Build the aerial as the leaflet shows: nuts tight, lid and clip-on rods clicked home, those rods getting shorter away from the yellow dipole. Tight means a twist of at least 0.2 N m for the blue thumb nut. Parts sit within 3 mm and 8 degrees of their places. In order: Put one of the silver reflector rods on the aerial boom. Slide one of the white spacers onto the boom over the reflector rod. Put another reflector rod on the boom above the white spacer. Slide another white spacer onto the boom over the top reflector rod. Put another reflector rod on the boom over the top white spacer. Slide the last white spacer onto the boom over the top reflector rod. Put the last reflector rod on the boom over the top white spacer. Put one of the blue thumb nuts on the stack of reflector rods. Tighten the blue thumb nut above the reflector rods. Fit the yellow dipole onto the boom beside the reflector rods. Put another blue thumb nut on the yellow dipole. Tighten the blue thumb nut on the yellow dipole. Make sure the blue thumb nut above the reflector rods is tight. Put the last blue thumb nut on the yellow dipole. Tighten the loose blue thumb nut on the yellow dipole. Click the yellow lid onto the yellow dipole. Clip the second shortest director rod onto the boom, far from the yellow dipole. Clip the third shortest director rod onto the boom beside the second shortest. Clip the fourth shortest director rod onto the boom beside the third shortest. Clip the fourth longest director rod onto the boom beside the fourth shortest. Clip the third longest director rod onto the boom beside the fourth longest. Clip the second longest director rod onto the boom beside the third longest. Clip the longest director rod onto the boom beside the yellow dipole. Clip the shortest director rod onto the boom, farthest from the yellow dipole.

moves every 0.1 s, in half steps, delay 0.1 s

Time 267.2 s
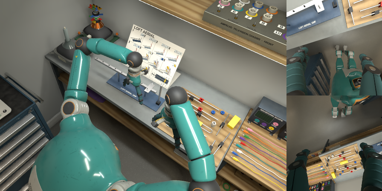C552 R537702362500600500444500583126t500425646i512574647m488574647e557671296 L502730436501600500555499417126t500575645i512426647m488426647e438687473

hold
R498494500e509506509 L500494500e506506504
R496478498e521510519 L498478498e511508511
R496462498502500498500e525502526 L498460498502500498500e515500511
R498448498e517488525 L498446498e516488507
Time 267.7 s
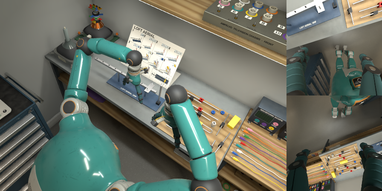C552 R536698362501600500444500583126t500425646i512574647m488574647e559672298 L501726436501600500555499417126t500575645i512426647m488426647e439688474

R496442498e503472518 L498442498e514482503
R498450498e494464508 L498450500500500500500e510480499
R498458500500500498500e490462497 L500458500e504478496
R500466500e488462493 L500466500e502476494
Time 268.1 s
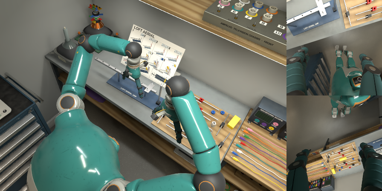C552 R536686362502600501444500583126t500425646i512574647m488574647e560667302 L501714435503600500555499417126t500575645i512426647m488426647e442684474

R500466500e488464493 L500466500e500478494
R502470502500500502500e488466493 L502470500e502482492
R506480504498500502500e485466489 L504482502500500502500e501486490
R510500505498500504500e492484494 L506502504498500504500e506504494
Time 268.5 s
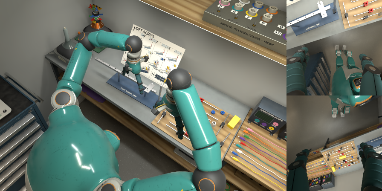C552 R536679362502600501444500583126t500425646i512574647m488574647e557659301 L501706435502600500555499417126t500575645i512426647m488426647e442679473

R508510504 L504510502e508516500
hold
L500494500
hold
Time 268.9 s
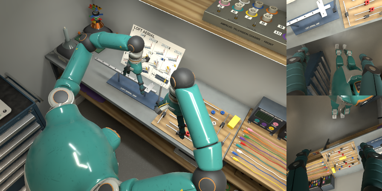C552 R537680363500600500444500583126t500425646i512574647m488574647e556657300 L502708436501600499555499417126t500575645i512426647m488426647e443680472

Rt500503500i500497500m500497500 L496498500
R500498500t500512500i500489500m500489500 L480500503e476492505
Ri500488500m500488500 L457502509e451492509
Rt500510499i500489499m500489499 L431502516e425494512
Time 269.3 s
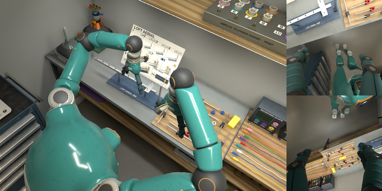C552 R537680362500600500444500583118t500432646i512567647m488567647e556657300 L499708436500600500555499417126t500575645i512426647m488426647e441680472

Rt500507499i500490499m500490499 L411502519
Rt500506500i500489500m500489500 L401508520
Rt500506500i500488500m500488500 L399506520
Rt500506500i500487500m500487500 L398506522
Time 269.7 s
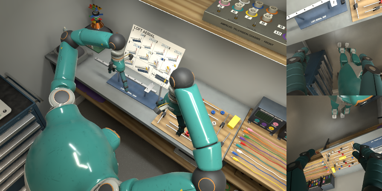C552 R537680362500600500444500583095t500441646i512554647m488554647e556657300 L480710441501600500555499417126t500575645i512426647m488426647e421679474

Rt500507500i500488500m500488500 L398506522
Rt500508500i500488500m500488500 L398508522
Rt500509500i500488500m500488500 L398508522
Rt500509500i500488500m500488500 L407506518
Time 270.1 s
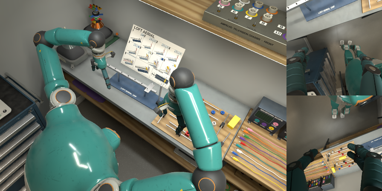C552 R537680363500600500444500583073t500450646i512540647m488540647e556657300 L458712446501600500555500416126t500575645i512426647m488426647e392676466

Rt500509500i500488500m500488500 L417504517
Rt500509500i500488500m500488500 L435504514
Rt500511500i500495500m500495500 L453504511e455500455
Rt500512500i500495500m500495500 L476502507
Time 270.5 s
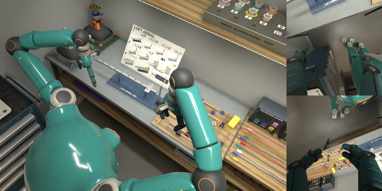C552 R537680362500600500444500583049t500460646i512526647m488526647e556657300 L441713449501600500555500417126t500575645i512426647m488426647e369671448

Rt500512500
Rt500504500
Rt500515495i500487496m500487496
Rt500505500i500499500m500499500
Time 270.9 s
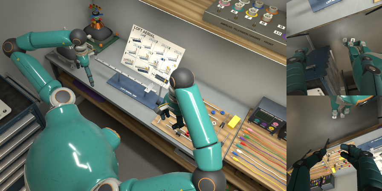C552 R537680363500600500444500583035t500471646i512523647m488523647e556657300 L439713449501600500555500416126t500575645i512426647m488426647e366672446

Rt500514496i500491497m500491497
Rt500498501i500504501m500504501 B501501503
Rt500497501i500505501m500505501 B506504512
B513508526
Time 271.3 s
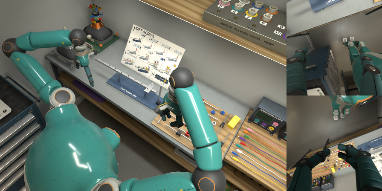C552 R537680363500600500444500583020t500481643i512517645m488517645e556657300 L439713450501600501556500417126t500575645i512426647m488426647e366672446

B520513540
Rt500499501 B526517552
R502500504498500500500 B530520561
L500500502 B533523568
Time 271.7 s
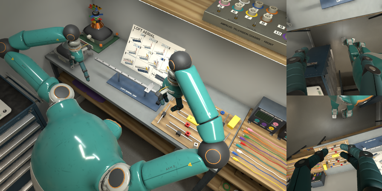C552 R537680385500600500433500575030t500476645i512523646m488523646e564657321 L429713458501600501566500425126t500575645i512426647m488426647e359672445

B535524572
B535525574
R498500502 B534524571
B531522565
